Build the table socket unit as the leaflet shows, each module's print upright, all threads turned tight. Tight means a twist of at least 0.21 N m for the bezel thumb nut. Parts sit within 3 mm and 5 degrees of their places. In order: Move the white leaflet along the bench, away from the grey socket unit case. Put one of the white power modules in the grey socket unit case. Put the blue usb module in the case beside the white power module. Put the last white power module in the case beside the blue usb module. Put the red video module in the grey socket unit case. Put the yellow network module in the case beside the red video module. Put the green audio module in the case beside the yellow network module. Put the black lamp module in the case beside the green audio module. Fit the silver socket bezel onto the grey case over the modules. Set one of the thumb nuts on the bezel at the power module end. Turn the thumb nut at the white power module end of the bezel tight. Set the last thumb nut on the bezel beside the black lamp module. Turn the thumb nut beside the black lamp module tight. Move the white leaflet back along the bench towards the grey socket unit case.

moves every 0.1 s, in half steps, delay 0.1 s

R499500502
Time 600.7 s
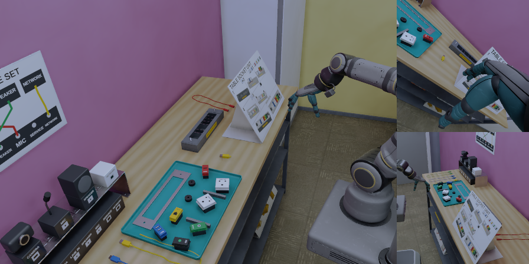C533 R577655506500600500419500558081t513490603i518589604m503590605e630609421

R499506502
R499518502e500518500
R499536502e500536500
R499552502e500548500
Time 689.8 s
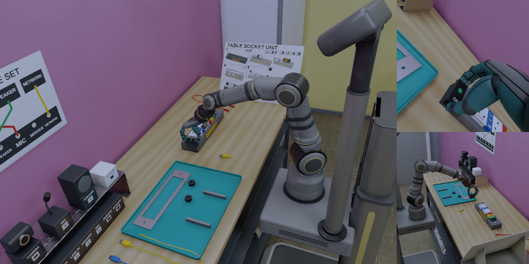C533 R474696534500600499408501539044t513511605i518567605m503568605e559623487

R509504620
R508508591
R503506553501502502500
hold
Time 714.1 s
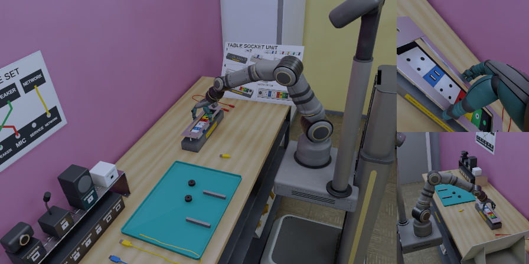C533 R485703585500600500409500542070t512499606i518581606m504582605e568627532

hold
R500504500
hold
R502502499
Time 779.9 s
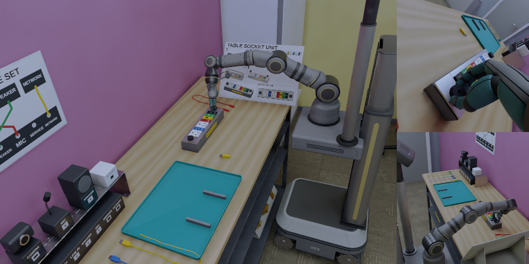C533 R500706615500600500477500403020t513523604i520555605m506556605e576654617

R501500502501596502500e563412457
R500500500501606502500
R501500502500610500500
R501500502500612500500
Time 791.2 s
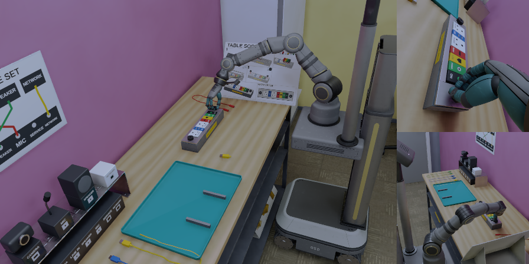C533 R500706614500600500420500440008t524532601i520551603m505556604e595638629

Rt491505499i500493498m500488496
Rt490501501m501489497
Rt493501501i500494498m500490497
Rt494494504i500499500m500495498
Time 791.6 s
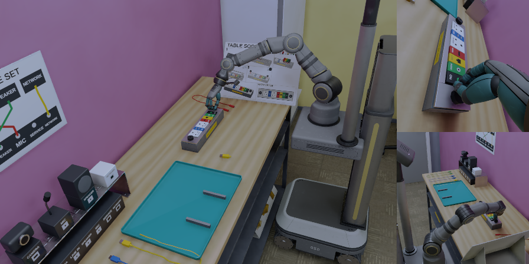C533 R500706614500600499419500441000t524544597i519548603m505553604e595638629

R500494513t492480507i500509502m500505500
R500486513t491470508i501516502m501511501
R500480513t490467507i501516501m501512501
R499476511t488469503i500510500
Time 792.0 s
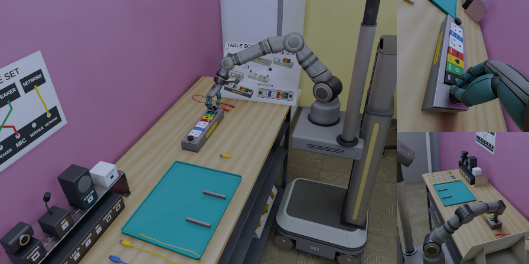C533 R500704615500600500419500442018t522529603i520559606m505560605e595638628

R500474503500500500500t491483500m500503500
R500480500t496497500i500501500
Rt499504500
Rt501505500
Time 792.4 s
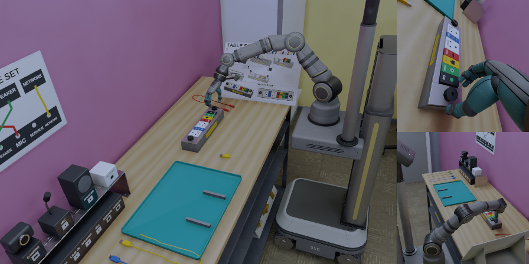C533 R500700616500600500418500442045t511508605i520566605m505566606e596637628

hold
Rt501502500
R500500500500496500500t500503500i500497500m500497500
R498500501500476500500t500504500i500498500
R498502501502456499500t501515498i499492499m500492498
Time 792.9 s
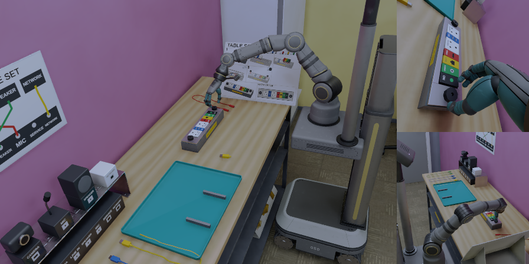C533 R500700615500600500419500441040t513513604i520565605m505565605e596637628

R500502503500442500500t500501500i500499500m500499500
R501502502500442500500t501510498i499494499m500495499
R501510502500460500500t500495501i500501501m500502501
R500518500i500501500
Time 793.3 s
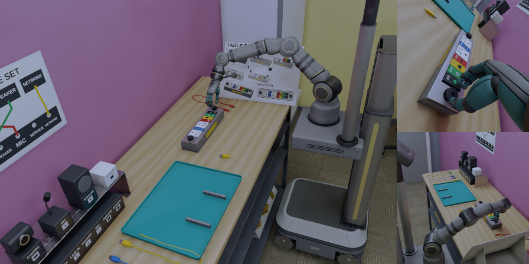C533 R500700615500600500442500419028t513520604i520561605m505560605e590644632

R500522500
R500520500
R501512502
hold
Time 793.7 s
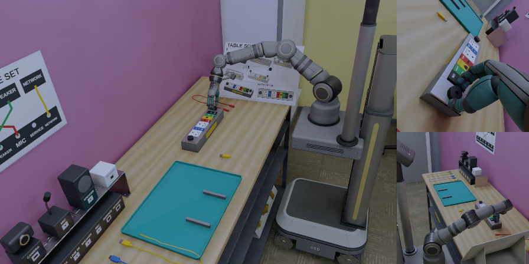C533 R500704615500600500448500414032t513517605i520561605m505562605e588647632

hold
hold
R498502501500498500500t500506500i500495500m500495500
R498502501500496500500i500490500
R498502501t500506500i500496500m500495500
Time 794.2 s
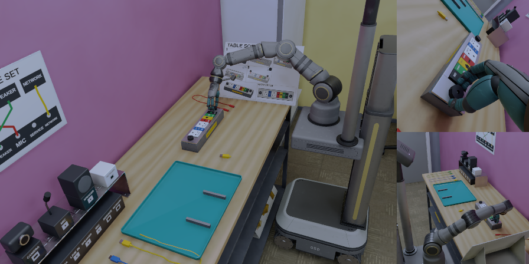C533 R500705616500600501449500414028t513519605i520559605m505560606e588647633

R501502502t500505500i500501500m500494500
R501502502t500505498i500497499m500498499
R501502502499502498500t501515495i499491498m500494497
R501502502499510498500t502523491i498486496m500489495
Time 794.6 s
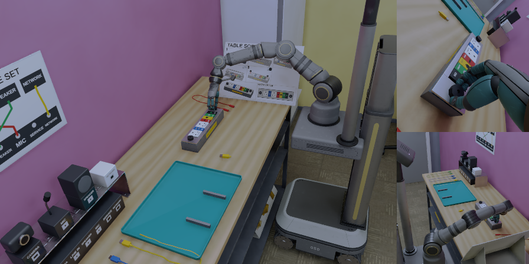C533 R500705616500600501450500414022t513522605i520557605m505556606e588648633

R501500502500522500500t501519494i498489497m500491496
R500500500501540502500
R500498500500556500500t503518494
R500498503498558501500t504520493
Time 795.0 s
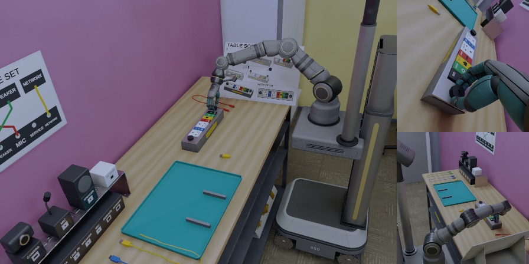C533 R500706615500600500435500424020t510523604i520555605m506556605e590645632

R500500503498552501500t507523492i498488497m499489496
R500500503500532500500t509525491i498487496m499488496
Rt510526490i498486496m499487495
Rt512526490i497487495
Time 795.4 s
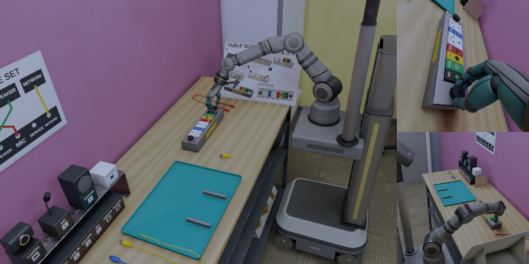C533 R500706615500600500417500444019t507524604i521555605m506556605e595638628

hold
Rt513525490
R500500503500504500500
R500500503500514500500t514524491i498488496m499488495
R500500503500524500500
R500498503501520502500
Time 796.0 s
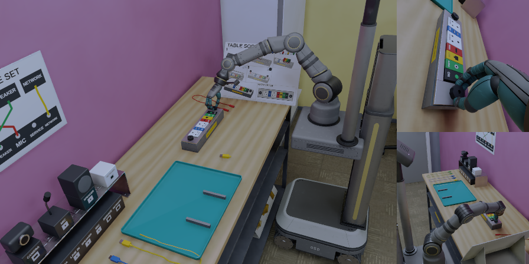C533 R500706615500600500415500448018t507524604i520554605m506556605e596637627

Rt516524491
R501500502500504500500
Rt517523491
hold
R500500500500504500500
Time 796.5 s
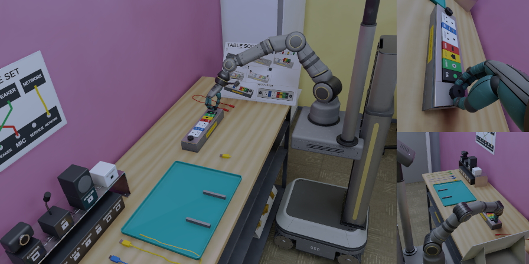C533 R500706615500600500411500455018t507524604i521554605m506556605e597635625

R500500500500514500500
R501498502500524500500
R501498502500522500500
hold
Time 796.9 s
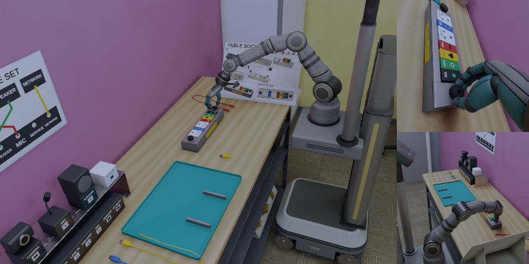C533 R500706616500600500407500463018t507524604i522554605m506555605e597634624

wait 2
Rt509511497i498493498m499495498
Rt500499500i500499500m500501500
R502496499i500501500
Rt501498500i500502500m501502500
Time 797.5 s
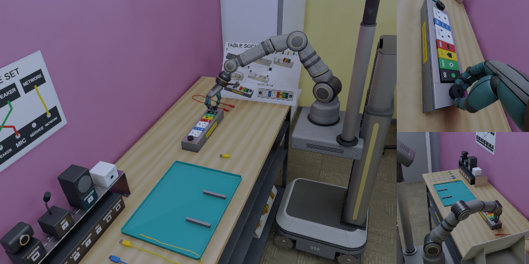C533 R500706616500600500406500465019t506524603i522555605m505556605e598633623

R500490500t502498500i500502500m500502500
R500480500t502497500i500503500m500502500
R500458500t504491501i499508500m500509500
R501434502t505488501i498511500m500511500
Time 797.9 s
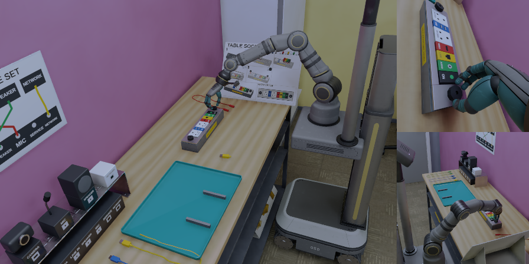C533 R500703615500600500406500466026t507520603i522558605m505559605e598633622

R501402502m500508500
R501376502t503495500
R500362500
R501358502499502498500
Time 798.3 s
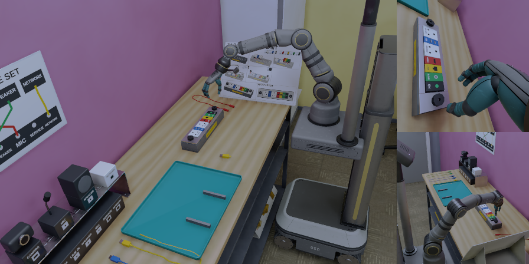C533 R500687615499600500406500466045t511510604i521568605m505568605e601630619

R505356506500506497500
R513358515502512499500
R529370531502528499500
R547390549500548497500
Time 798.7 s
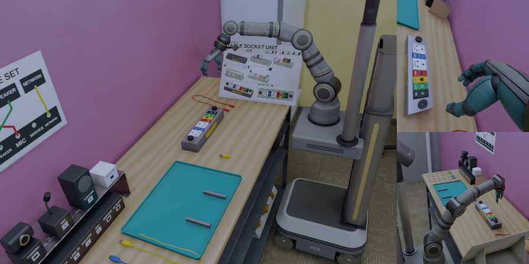C533 R501657617500600501404501471046t512510604i520568605m505569605e601630617

R571428571499570496500
R589466589499588493500
R601492600499598493500
R602500604498602491500
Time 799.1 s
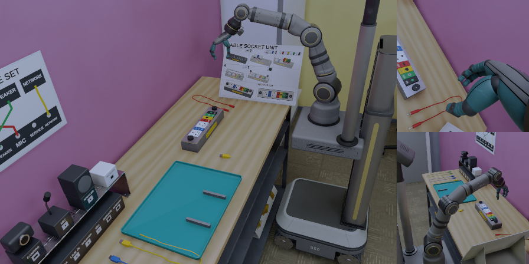C533 R515645631504600499402504518046t512510604i520568605m505569605e609625612

R604502606496602493500
R604502606496602493500
R605502605495602494500
R604500606495602494500
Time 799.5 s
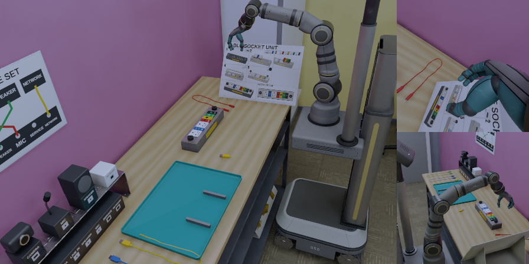C533 R535645650505600493433509574046t512510604i520568605m505569605e620621606

R604502606493602495500
R602502604493602495500
R601502600493598498500
R595502595493592498500
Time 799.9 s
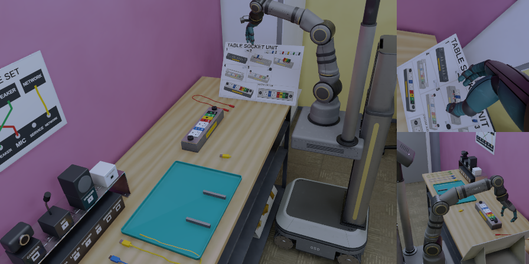C533 R554645669500599486493514599046t512510604i520568605m505569605e621621608

R576502577496574498500
R552502555496552498500
R529502528499528498500
hold
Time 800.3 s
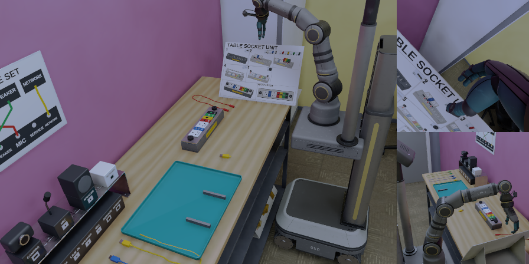C533 R567645681494599484534517592046t512510604i520568605m505569605e617623614

hold
R498500501
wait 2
Rt500498501i499503501m500501500
Rt500492501i499510501m500507501
Rt500485500i498516500m499514501
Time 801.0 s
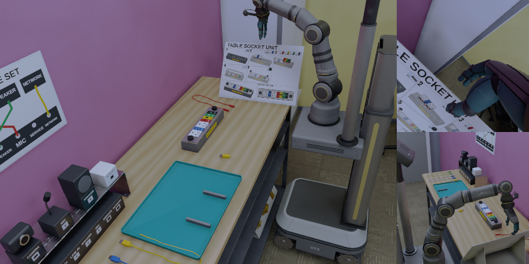C533 R568645683493599485539517591046t512510604i520568605m505569605e617623615

Rt501483498i498516498m498518500
Rt501487498i498511498m498514499
Rm499508499
hold
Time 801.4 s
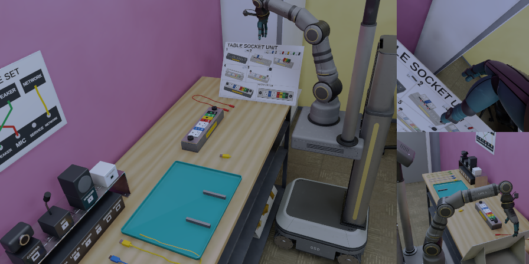C533 R568645683494599485539517591081t513493604i518587605m504586606e617623615

Rt500499500
R501502502t500507501i500497501m500498500
R507512502t500513501i500492501m500492500
R513526502t500515501i500488501m500488500
R515542503500502500500t500512500i500488500m500488500
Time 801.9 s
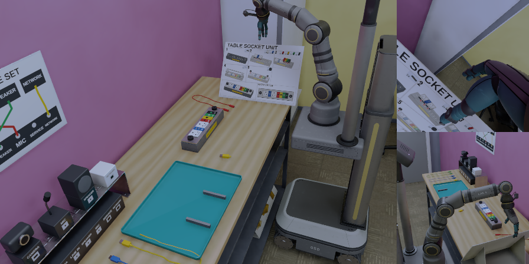C533 R569646683494599485539517591077t513496604i517586605m504586605e617623614

R514550501t500512500i500489500m500488500
R506556495t500514500i500489500m500488500
R499554490t500508500i500488500m500488500
R494546487t500506500i500488500m500488500
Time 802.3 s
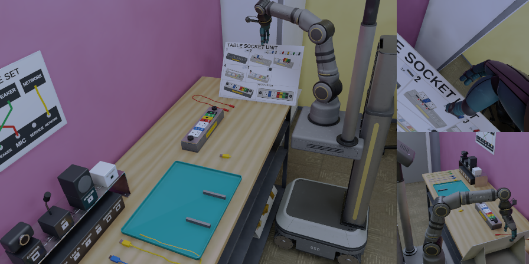C533 R571655683493599485540517590046t513512605i517570606m504571605e621622611

R492534488t500503500i500495500m500495500
R495518494t500503500i500496500m500495500
R499508498t500503500
Rt500505499i500494499m500497499
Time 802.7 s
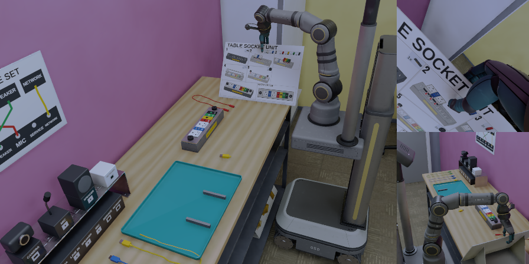C533 R570662680493599485540517590031t513518605i517561606m504561606e622621609

R500500500t500501500i500499500m500499500
hold
Rt500499500
hold
R498500501
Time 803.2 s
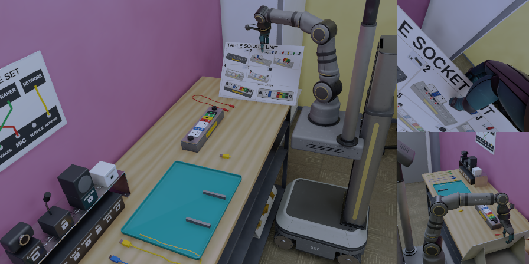C533 R570662680493599485540517590026t513520604i517558605m504559605e622621609

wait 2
R498500501t500504500i500494500m500495500
R498500501498500501500
Ri500494500m500494500
Rt500504501i500494500m500494500
Ri500494500m500494500
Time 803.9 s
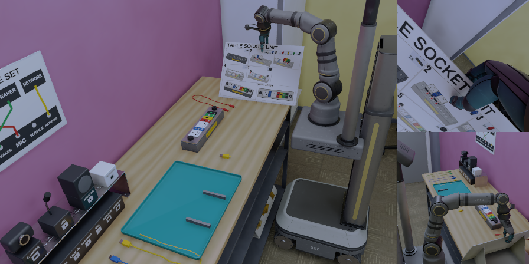C533 R570662680493599484540517590019t513523604i517554606m504554606e622621609

Rt500504500i500494500m500494500
Rt500506500i500493500m500494500
Rt499507499i500494499m500494499
Ri500495499m500495499
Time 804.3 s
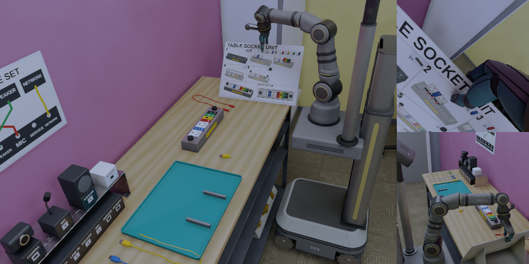C533 R570662680493598484540517590008t513527605i517547606m504547606e622621609

Rt500503499m500499499
Rt501506498i500495498m500499499
Rt501511496i500493497m500498498
Rt501512496i499493497
R500498500
R495492491504500499500m500497499
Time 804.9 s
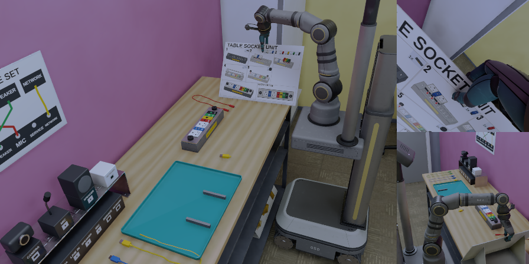C533 R570662680493598484540518590000t513531604i518543605m504543604e622621609

R489486478507500496500
R484480463510500497500
R478476453512500495500
R472472440515500493500
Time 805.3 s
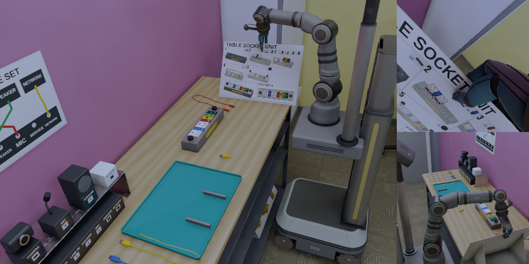C533 R568660676494599489540513591000t513531604i517543605m503543605e623621608

R467470431516500491500
R472462437513500494500
R478450453510500497500
R488430474506498498500
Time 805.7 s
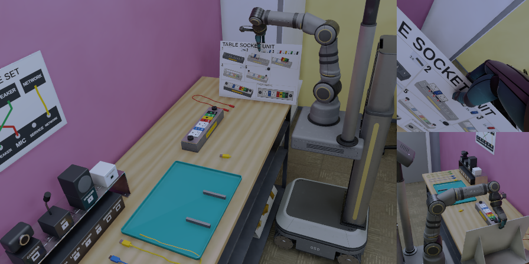C533 R563655665498600497540503592000t513531604i517543605m503543605e624620604

R494418490
R499412498500492500500
R500420503499484498500
R497444503500470500500
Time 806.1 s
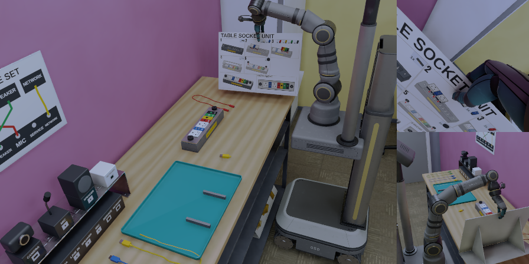C533 R562639662499600500537500593000t513531604i517543605m503543605e621621605

R497470503500456500500
R497488503500448500500
R497494503500446500500
R497498503500446500500
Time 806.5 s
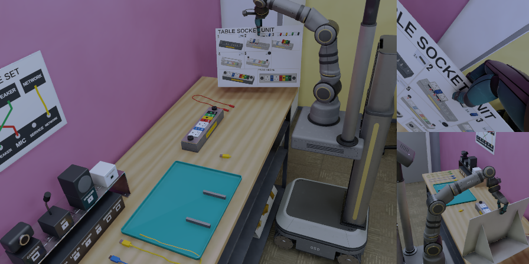C533 R561633662500600500510500600000t513531604i517543605m504543605e624620604

R496500501500446500500
R496500501500444500500
R494498500500444500500
R496498498500446500500
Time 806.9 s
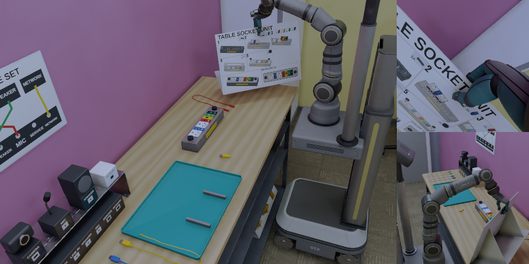C533 R560634662500600500474500597000t513531604i517543605m503543605e630620601

R496496495500446500500
R495498491500446500500
R495498485500446500500e512500487
R496500474500446500500e514502485
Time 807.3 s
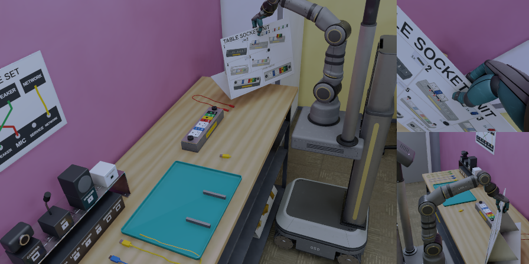C533 R560633661500600500446500584000t513531604i517543605m503543605e633620599

R496498464500448500500
R495498454498448501500
R494498447498450501500
R495498439500456500500
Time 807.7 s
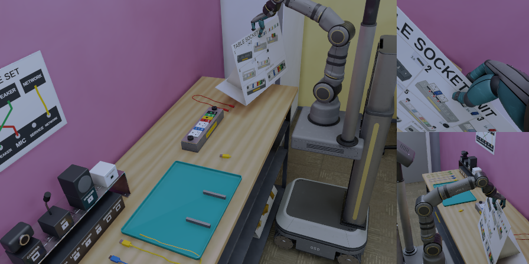C533 R559634653500600500418500557000t513531604i517543605m503543605e636620596

R495498433500462500500
R494498429499472498500
R496498427499482498500
R497498429499490498500
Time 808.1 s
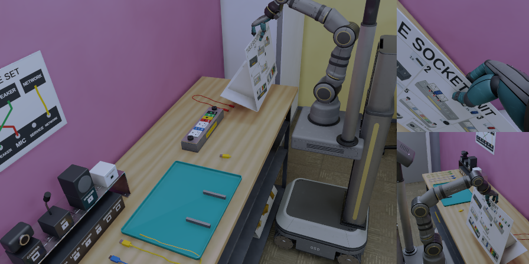C533 R558634642500600500408500538000t513531604i517543605m503543605e641621594

R497498432
R497498434
R496498437
R496498440
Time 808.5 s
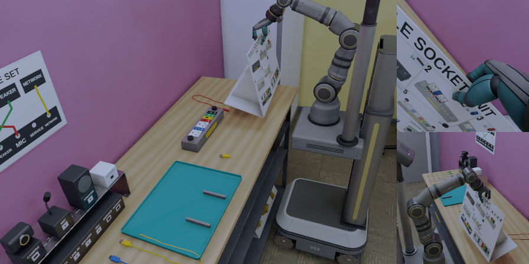C533 R558634628501600500406501534000t513531604i517543605m503543605e645622591

R497498442
R497498444
R497498447
R497500450
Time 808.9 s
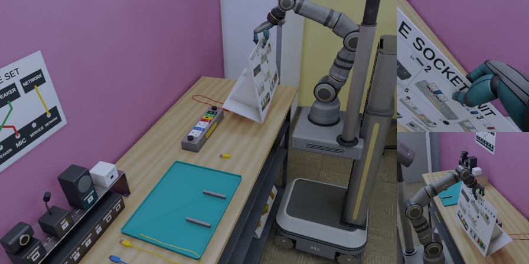C533 R557633617501600500406500534000t513531604i517543605m503543605e648624588

R498504454
R498502470
hold
hold
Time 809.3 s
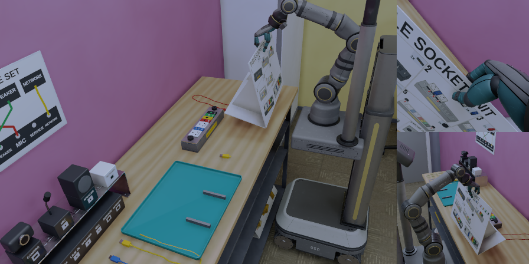C533 R557634608501600500406501534000t513531604i517543605m503543605e649624587

hold
hold
hold
hold
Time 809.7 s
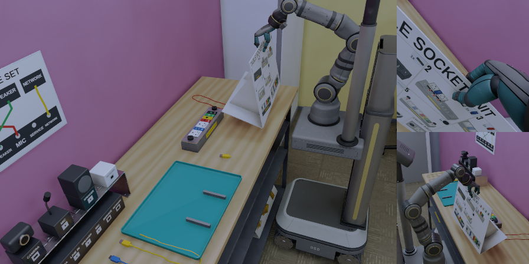C533 R557634608501600500406501534000t513531604i517543605m503543605e649624587

hold
R499514498
R499528493
R499538493
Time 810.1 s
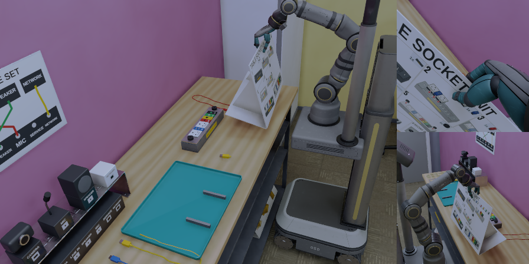C533 R557636608501600500406501534000t513531604i517543605m503543605e649624586

R499538496
R499538498
R500536500
R500530500
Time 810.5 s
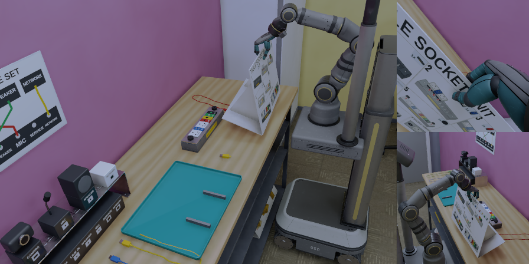C533 R557643606501600500406501534000t513531604i517543605m503543605e652626585

R498524501
R498514501
hold
hold
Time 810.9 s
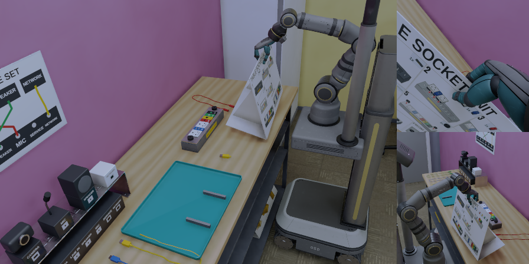C533 R557648606501600500406501534000t513531604i517543605m503543605e654627584

hold
R494500505500506500500
R488504508499512498500
R488520508499512498500
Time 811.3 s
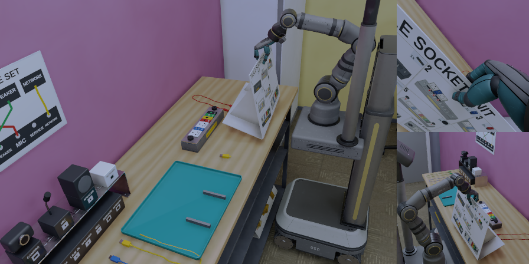C533 R556648606501600500406501535000t513531604i517543605m503543605e654627584

R492532506499508498500i500494498m500496498
R488538508499502496500
R479532513498500494500
R465526517496500493500
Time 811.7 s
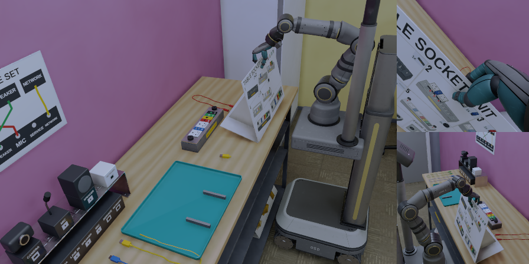C533 R554654607503600499408503540000t513531604i517543606m503543605e652626584

R457520521496500493500
R454518523495500491500
R454520523495500488500
R457520521495500488500
